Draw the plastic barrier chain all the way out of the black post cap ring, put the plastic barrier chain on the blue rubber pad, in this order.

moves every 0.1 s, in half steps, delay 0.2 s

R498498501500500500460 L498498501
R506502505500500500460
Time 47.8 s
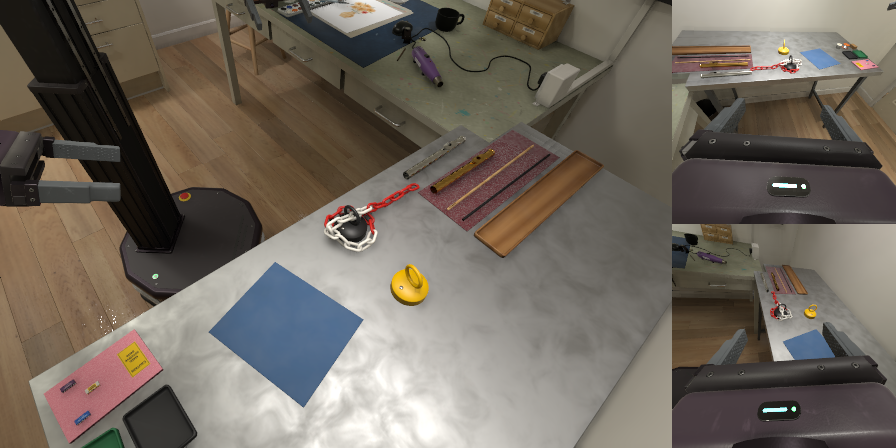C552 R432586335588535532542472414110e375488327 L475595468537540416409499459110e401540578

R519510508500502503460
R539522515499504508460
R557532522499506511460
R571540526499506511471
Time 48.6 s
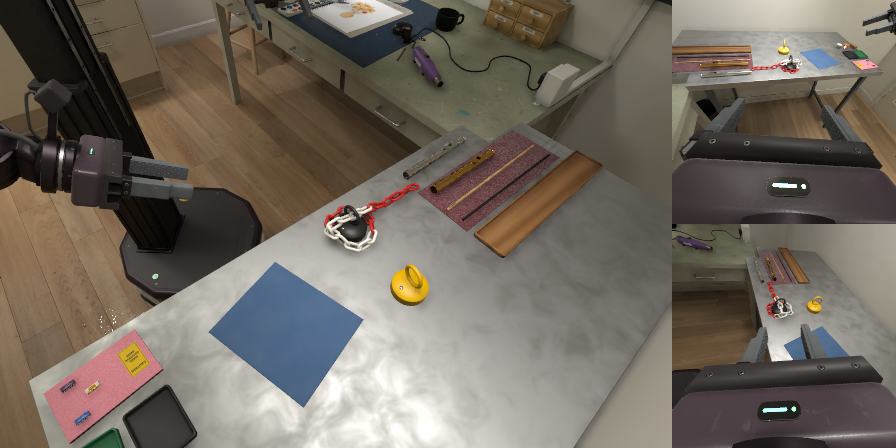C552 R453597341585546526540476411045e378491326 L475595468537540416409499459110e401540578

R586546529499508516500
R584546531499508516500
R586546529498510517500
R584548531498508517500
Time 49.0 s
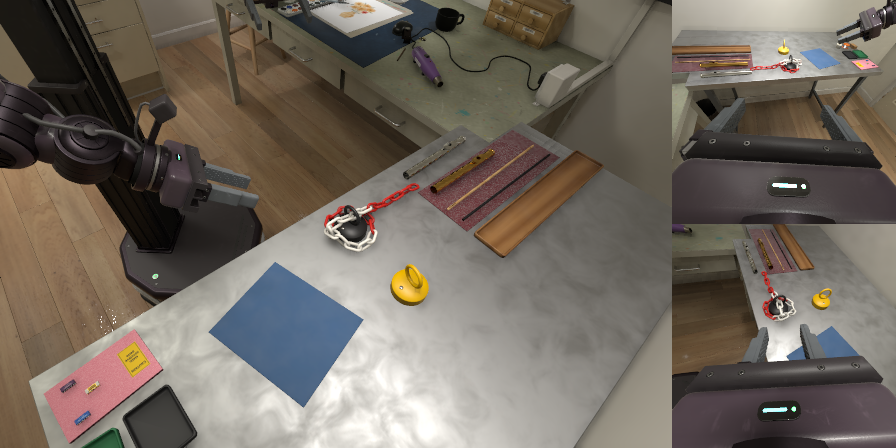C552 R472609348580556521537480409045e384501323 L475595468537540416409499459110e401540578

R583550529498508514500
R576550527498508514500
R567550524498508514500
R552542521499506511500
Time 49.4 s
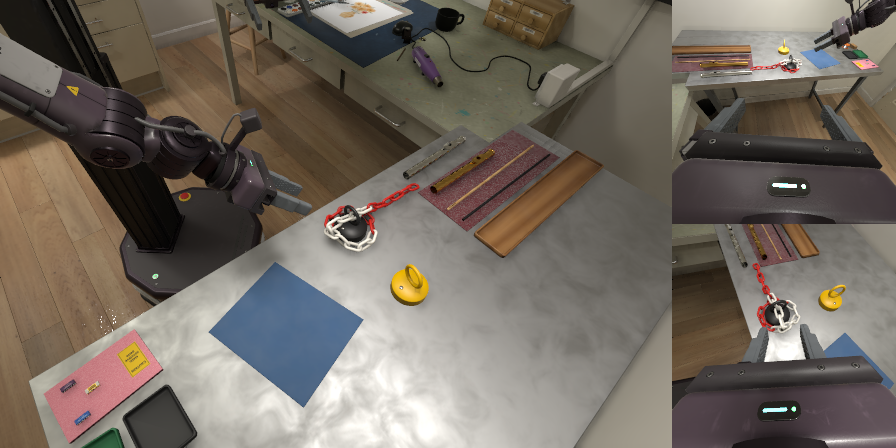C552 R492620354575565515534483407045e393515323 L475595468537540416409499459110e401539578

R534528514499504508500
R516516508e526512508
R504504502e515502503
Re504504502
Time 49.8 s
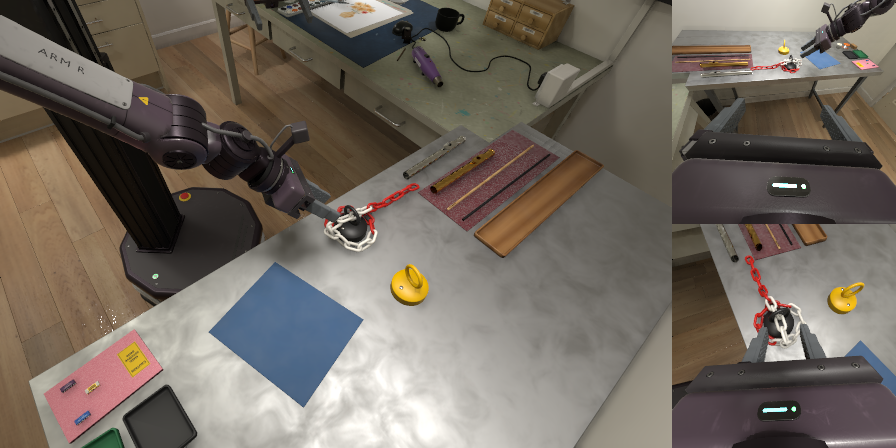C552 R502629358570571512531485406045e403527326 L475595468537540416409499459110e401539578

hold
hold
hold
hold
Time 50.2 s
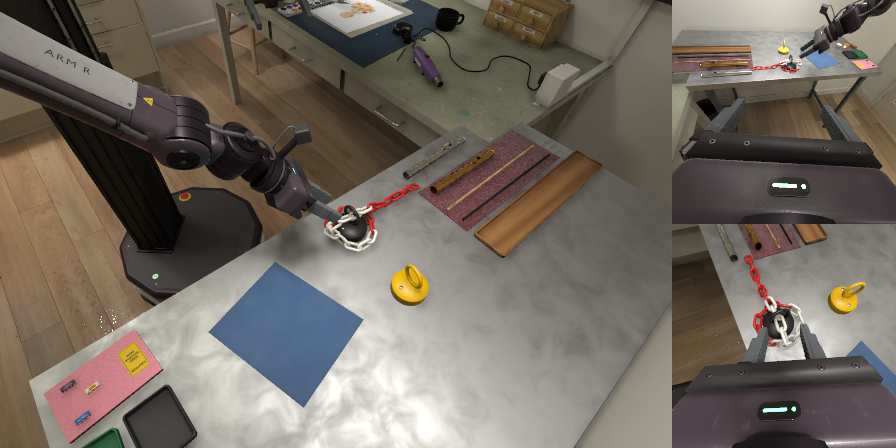C552 R503629358570571512531485406045e404527327 L474595468537540416409499459110e401539578

hold
R497496502
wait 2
R498500501
R504512502
R510524503500502500500
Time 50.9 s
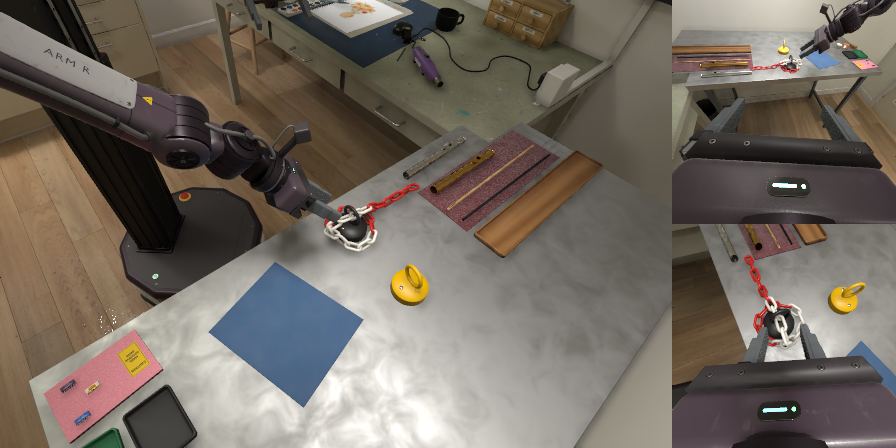C552 R503629358570571512531485406045e404527327 L474595468537540416409499459110e401539578

R512534503
R512538503500502500460
R512536503500502500460
R511528504500500500460
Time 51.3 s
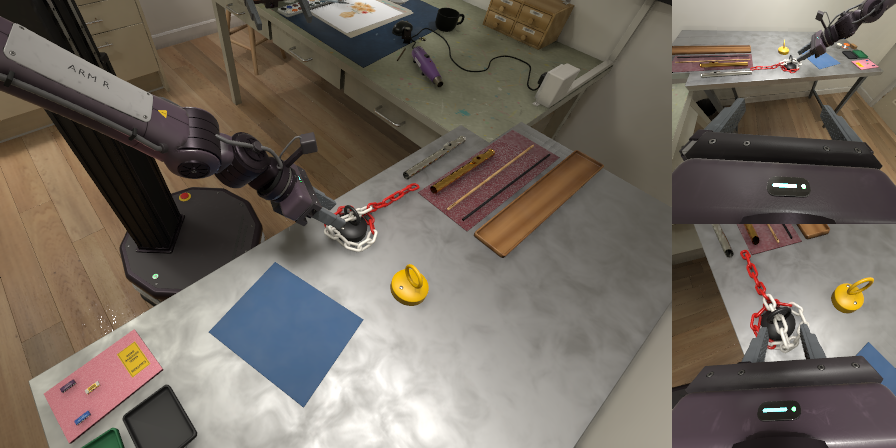C552 R505635358570571511530485406045e407531328 L475595468537540416409499459110e401539578

R505516504
R498504501500500500464
hold
hold
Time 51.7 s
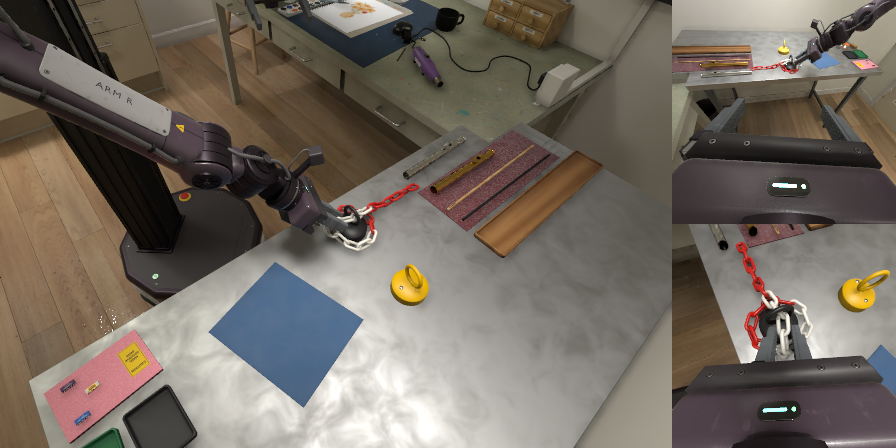C552 R507641359570571512530486406019e410536331 L475595468537540416409499459110e401539578

hold
R500498500
hold
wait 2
R492486496
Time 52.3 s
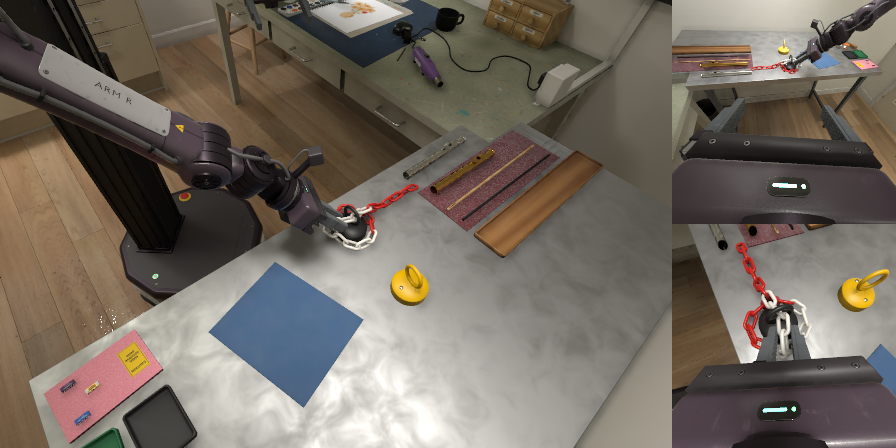C552 R507641359570571511530486406019e410536331 L475595468537540416409499459110e401539578

R485470491
R482454486
R481442485
R483432488499500498500
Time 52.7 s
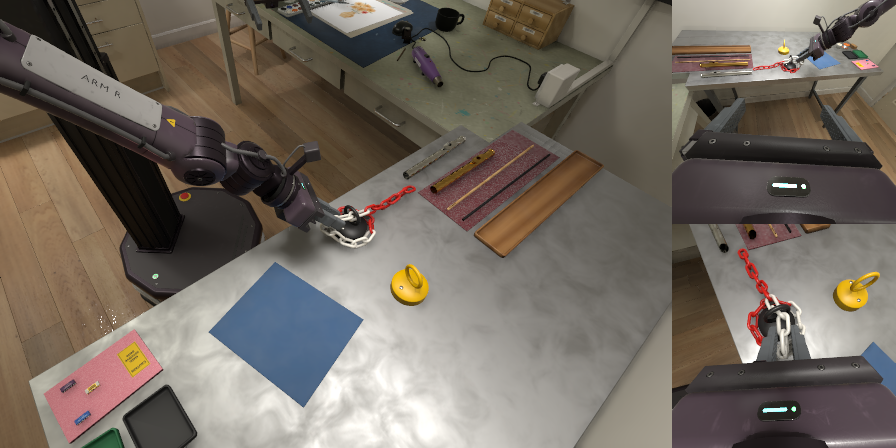C552 R505637357570571511530486406019e408533330 L475595468537540416409499459110e401539578

R488432494
R504436505
R517442515
R528450526
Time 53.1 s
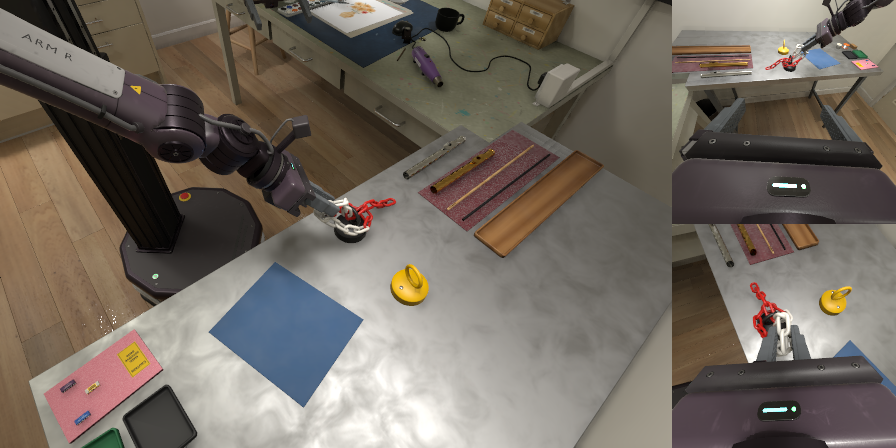C552 R503622355570571511530485406019e402524325 L474595468537540416409499459110e401539578

R541456534
R545470541
R549478543
R551482544
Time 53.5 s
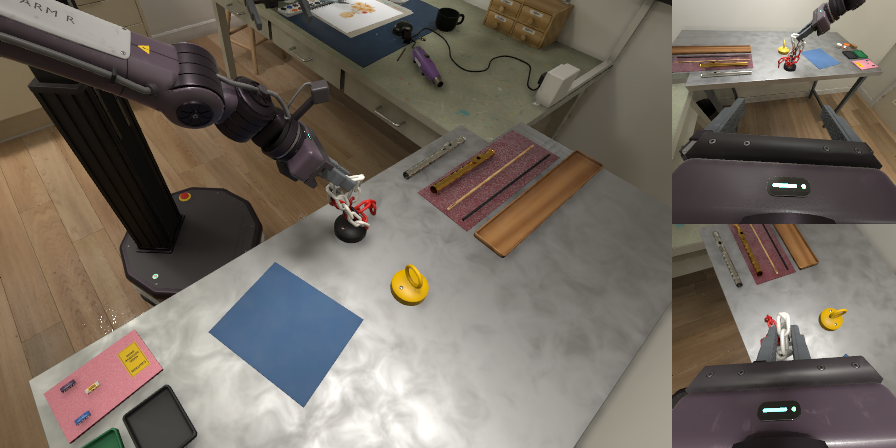C552 R510613361570571511530485406019e403522325 L475595468537540416409499459110e401539578

R553486545
R547484542
R540476535e541508517
R524460524500504500500
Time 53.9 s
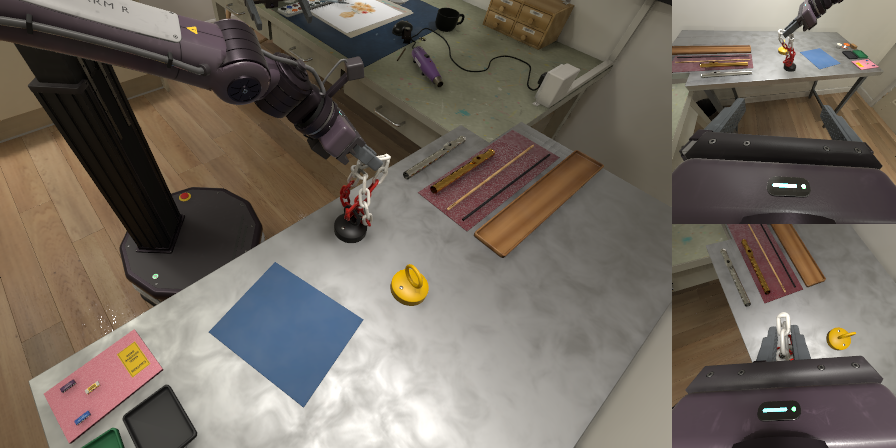C552 R522609370570571511530485406019e411527328 L475595468537540416409499459110e401539578

R510446510502506499500
R498436501503506500500
R492430496503508500500
R486426488502510499500
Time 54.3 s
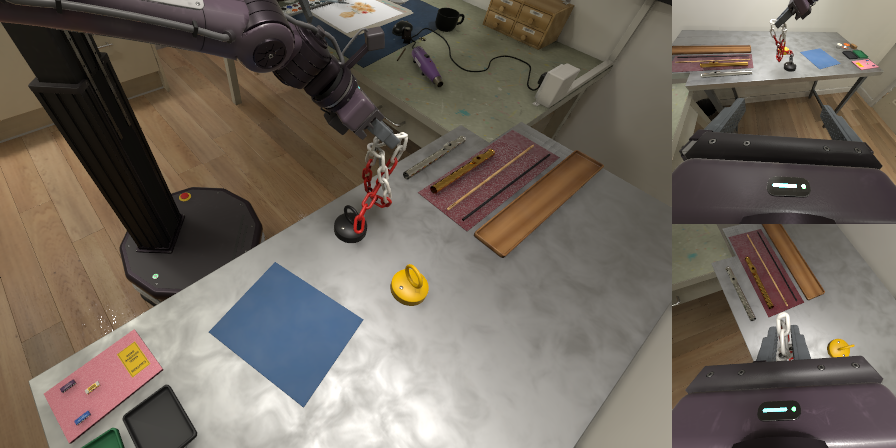C552 R527600375570571509527486405019e416527330 L475595468537540416409499459110e401539578

R478428482502510499500
R473426478504512499500
R470432478504512499500
R475448481502510499500
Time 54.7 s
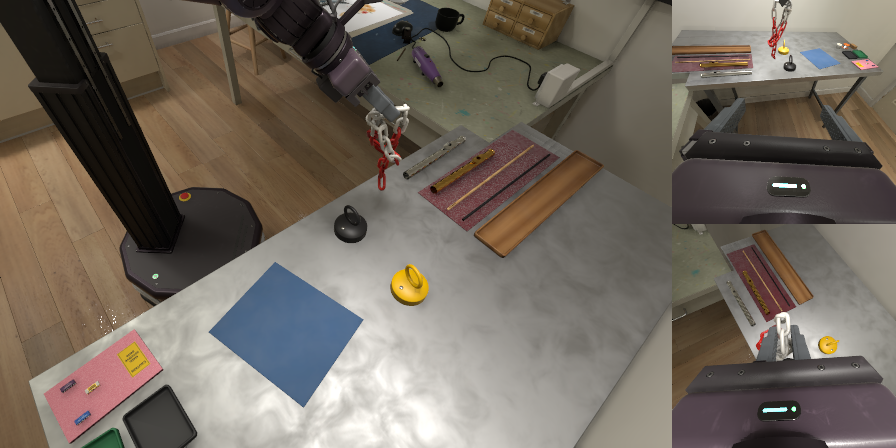C552 R524584371571570505520487403019e412521327 L475595468537540416409499459110e401539578

R482466486502506499500
R491482495
hold
hold
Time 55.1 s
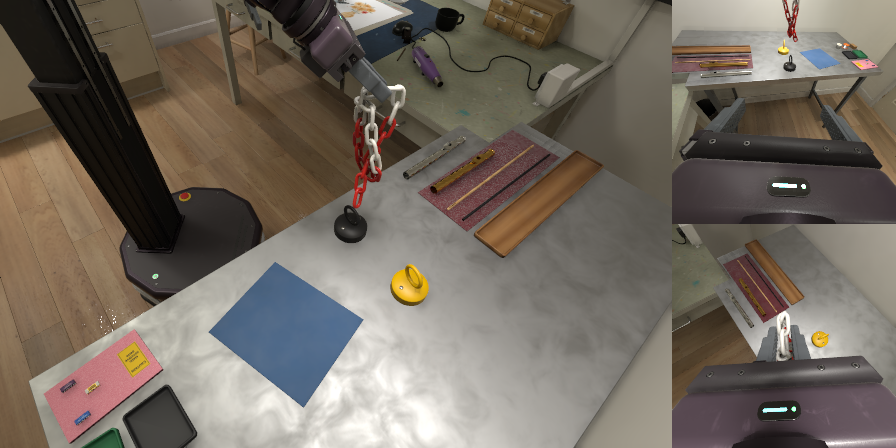C552 R519574367572569502513489401019e406516325 L474595468537540416409499459110e401539578

hold
hold
hold
R492498486500502500500
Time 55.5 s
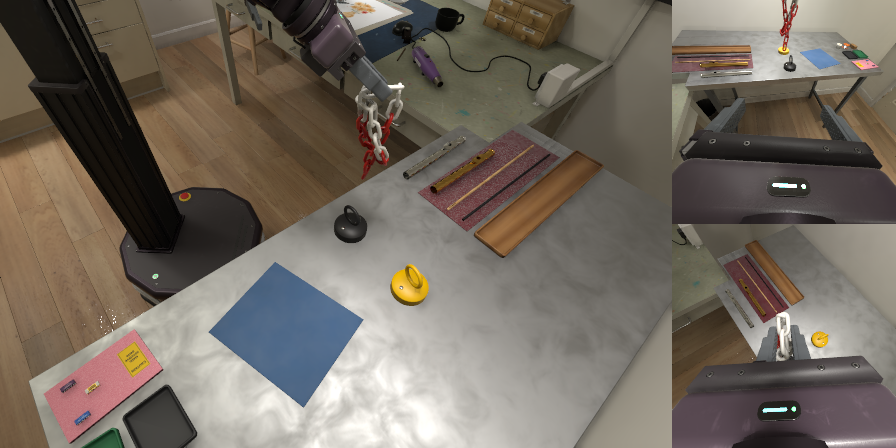C552 R519574367572569502513489401019e406516325 L475595468537540416409499459110e401539578

R487498470500504500500
R478496449503508500500
R470498432504510499500
R465502419503510498500
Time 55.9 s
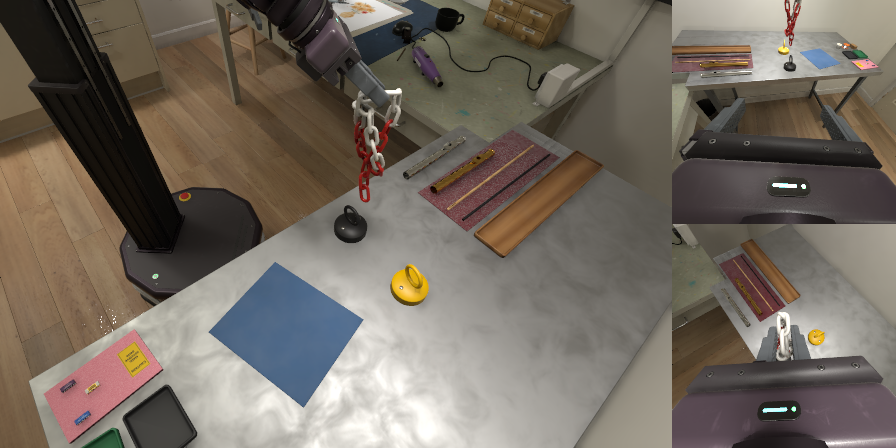C552 R518574363572570501511490401019e403515324 L475595468537540416409499459110e401539578

R462508408503510498500
R462514405504512499500
R463520407503512500500
R465522409502512499500
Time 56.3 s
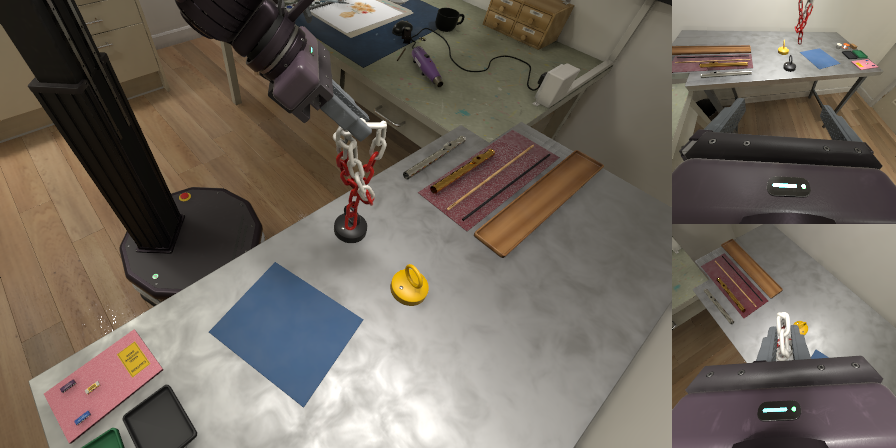C552 R510576344572569497503493400019e392508323 L474595468537540416409499459110e401539578

R463522407503512498500
R462524408503512498500e474490502
R463526410502512499500
R466530420502512499500
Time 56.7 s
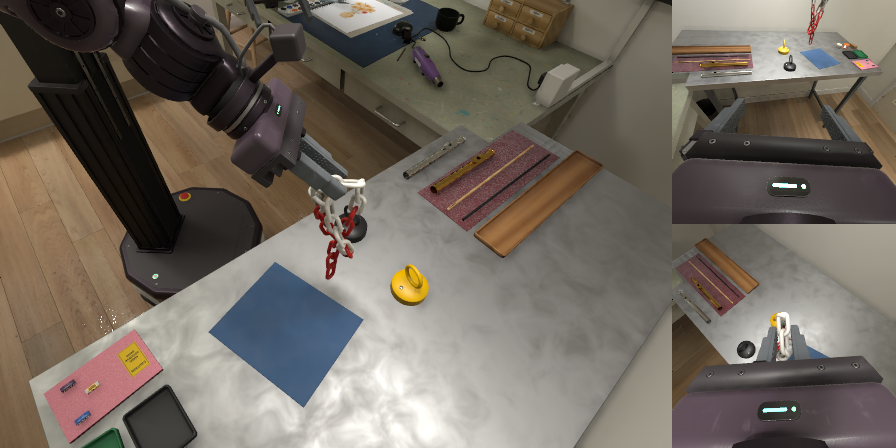C552 R502581323572569492493495400019e383503323 L475595468537540416409499459110e401539578

R469542433503512500500
R479554456504512499500
R483568478503512498500
R485578497502510499500
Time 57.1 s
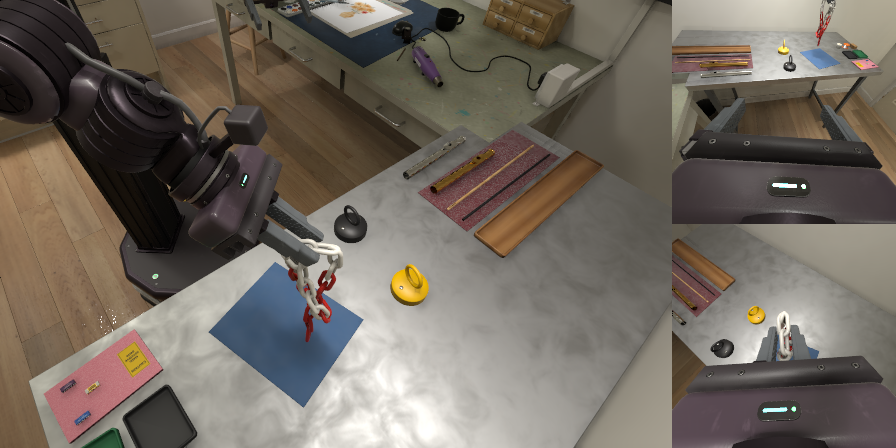C552 R496590306572569487484498401019e381502324 L474595468537540416409499459110e401539578

R483582508502510499500
R479580516
R473576518
R472572519
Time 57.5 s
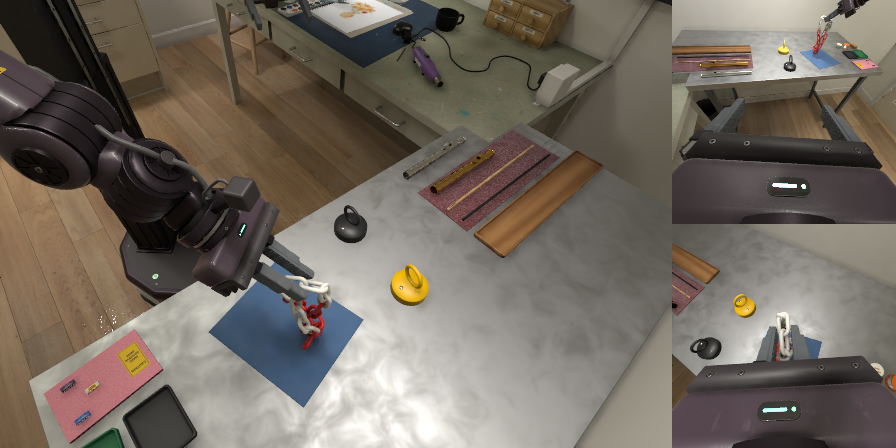C552 R493608305571568483477500403019e387507323 L475595468537540416409499459110e401539578

R470572520
R469568522
R472562522
R475552520
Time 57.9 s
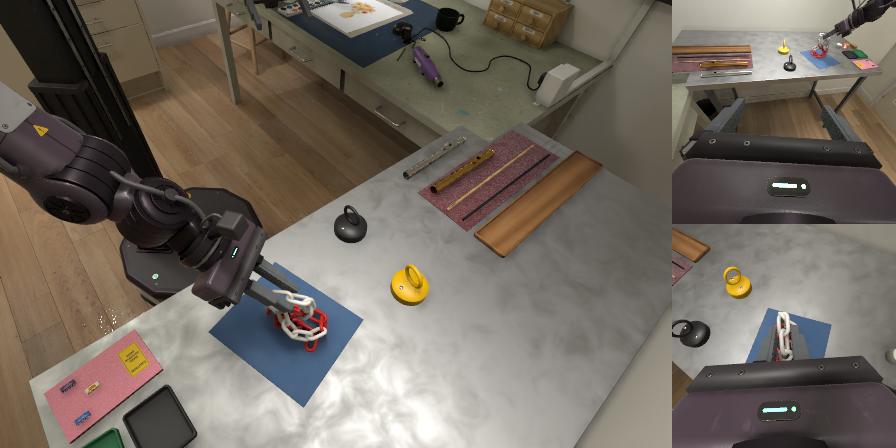C552 R487625309571568483477500403019e393514323 L474595468537540416409499459110e401539578

R475544517
R478534514
R483526513
R491514507
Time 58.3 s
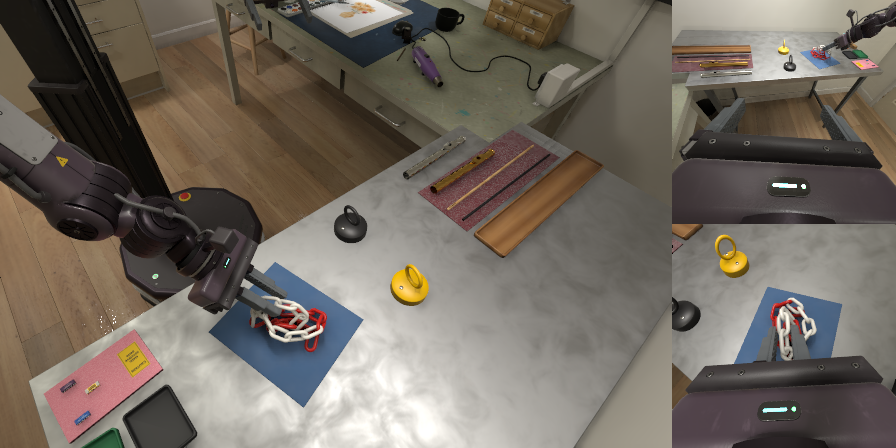C552 R481636313571568483477500403019e396521324 L475595468537540416409499459110e401539578

hold
hold
hold
R498496501500500500531
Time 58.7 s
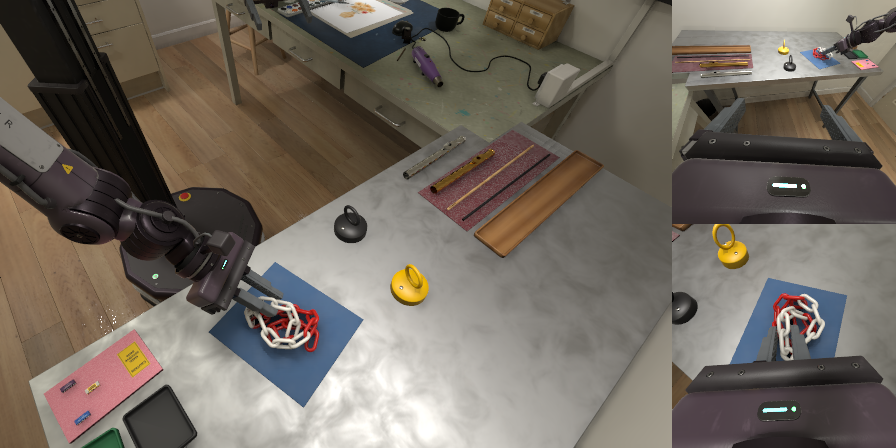C552 R480639314571568483477500403019e397523325 L474595468537540416409499459110e401539578

hold
R498498501
hold
hold
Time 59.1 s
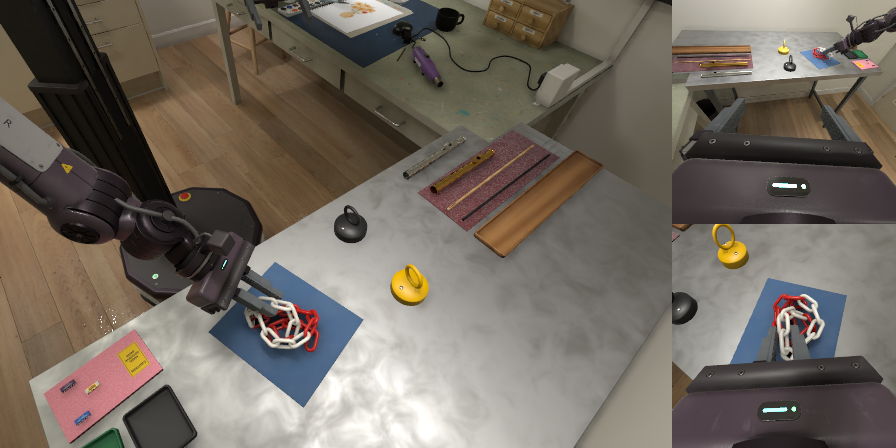C552 R480639314571568483477500403019e397523325 L475595468537540416409499459110e401539578

hold
hold
hold
R495490504
R491478505
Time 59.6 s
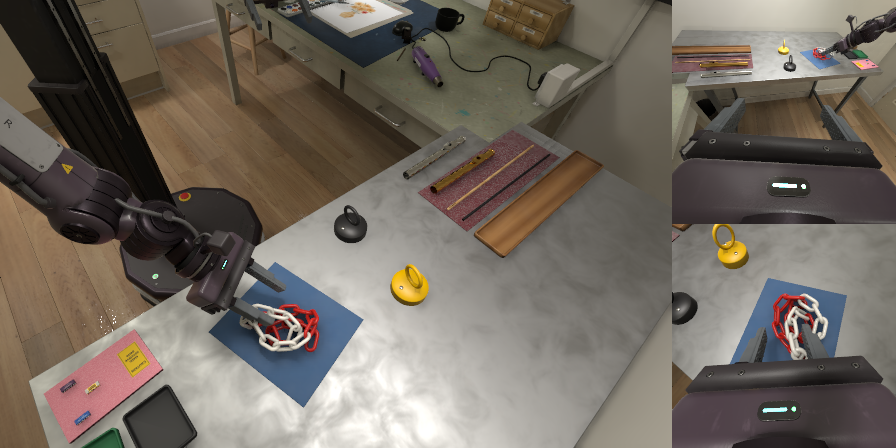C552 R480639314571568483477500403050e397523325 L475595468537540416409499459110e401539578

R484460505
R473442508
R460428511500498500500
R445424514
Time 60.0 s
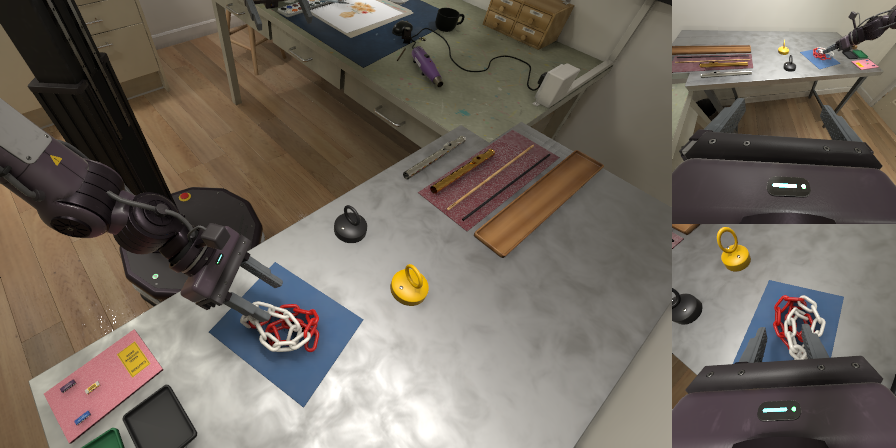C552 R478635314571568483477500403050e394519324 L475595468537540416409499459110e401539578

R439428517
R443436514e451438508
R453448511e457450510
R469462509e472464509
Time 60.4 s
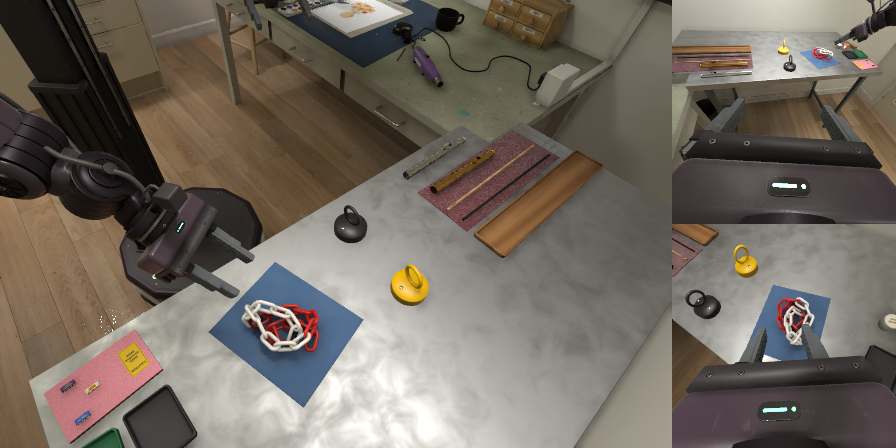C552 R467619317571568483477500403050e384503323 L474595468537540416409499459110e401539578

R479480506e486478505
R492490503e494492502
hold
hold
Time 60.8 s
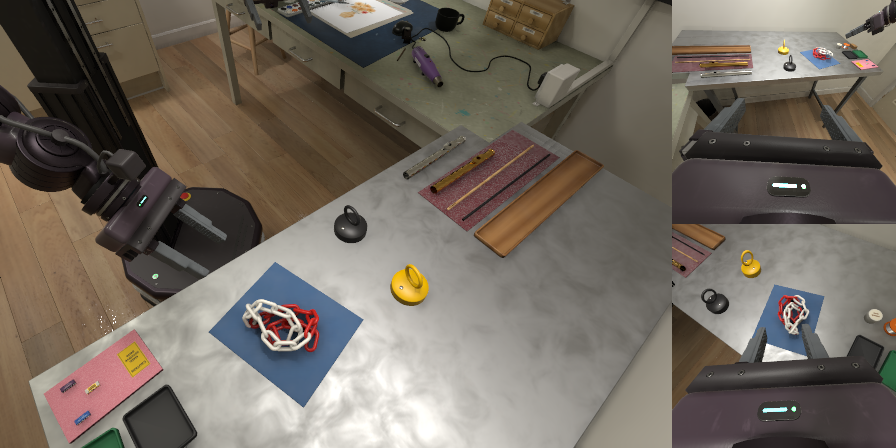C552 R460610319571568483478500403050e377495325 L474595468537540416409499459110e401540578

hold
hold
hold
hold
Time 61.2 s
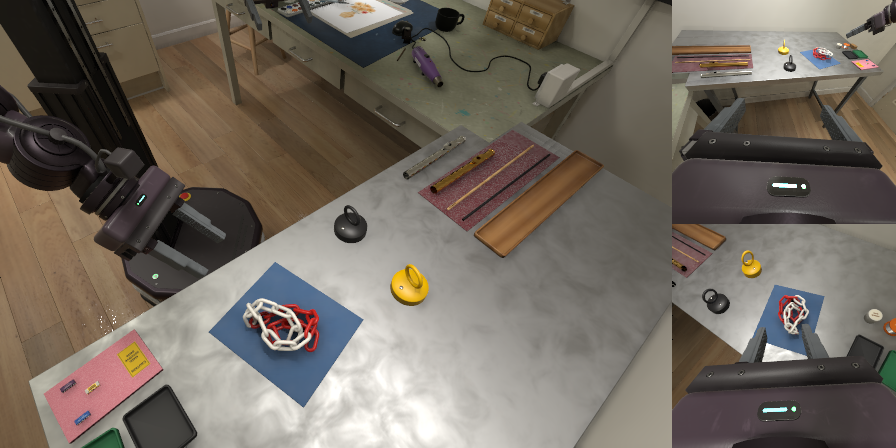C552 R460610319571568484478500403050e377495325 L475595468537540416409499459110e401540578

hold
hold
hold
hold
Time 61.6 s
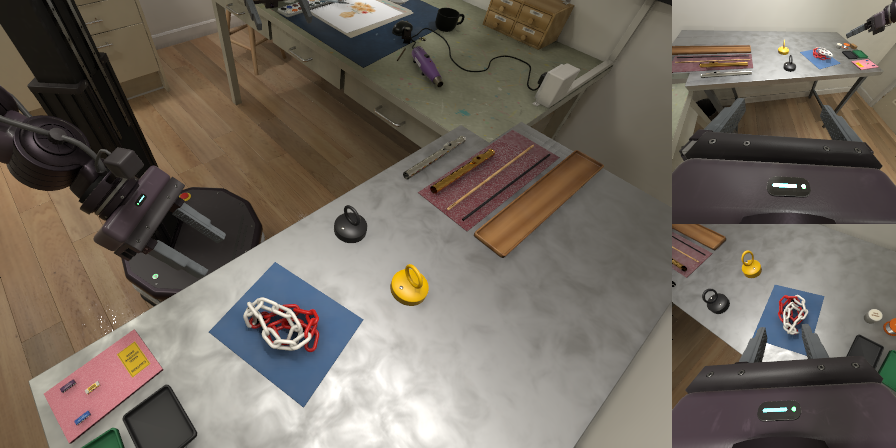C552 R460610319571568484478500403050e377495325 L475595468537540416409499459110e401540578

hold
hold
hold
hold
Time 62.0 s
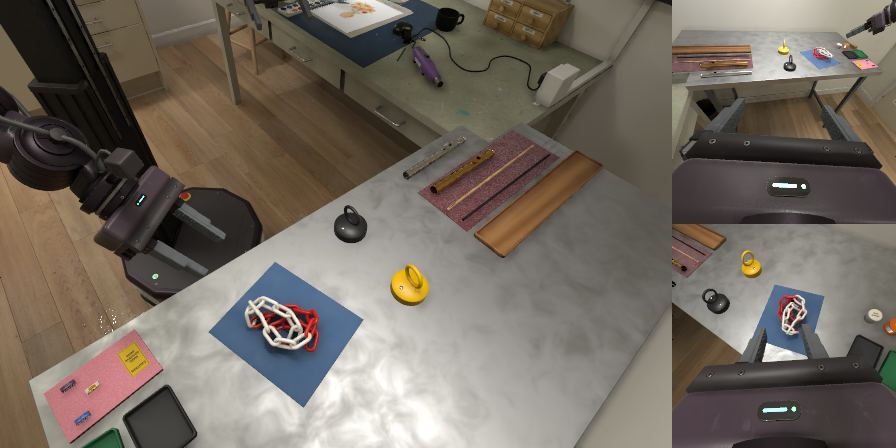C552 R460610319571568484478500403050e377495325 L475595468537540416409499459110e401540578

hold
hold
hold
hold
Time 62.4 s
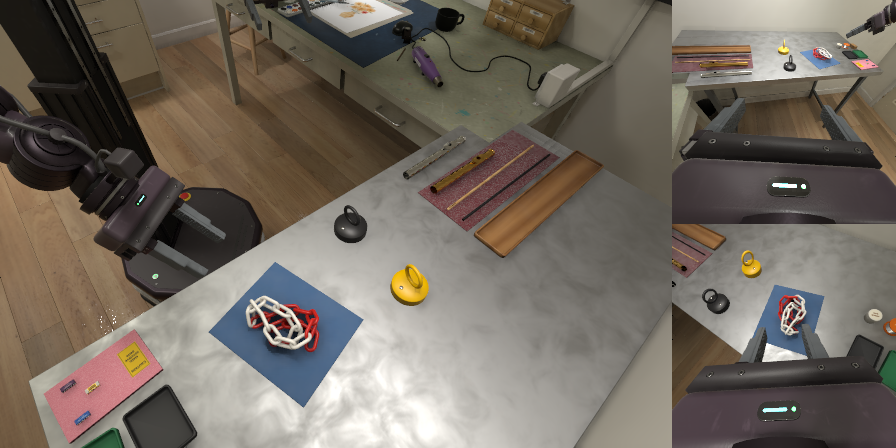C552 R460610319571568484478500403050e377495325 L475595468537540416409499459110e401540578

hold
hold
hold
hold
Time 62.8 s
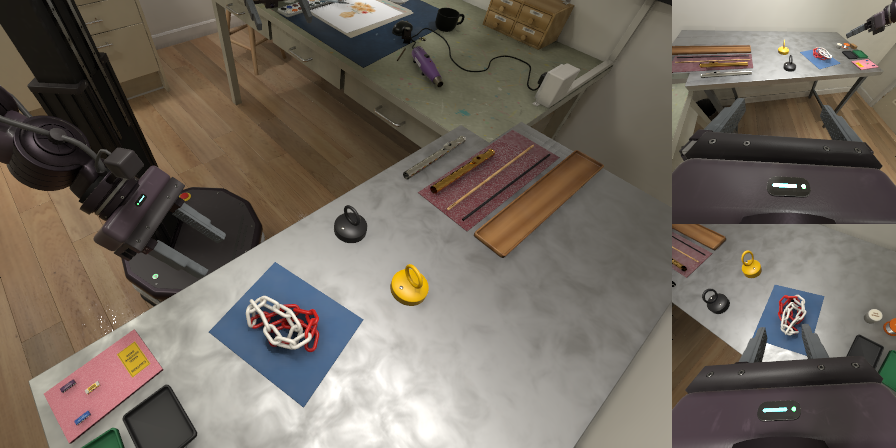C552 R460610319571568484478500403050e377495325 L475595468537540416409499459110e401540578

done
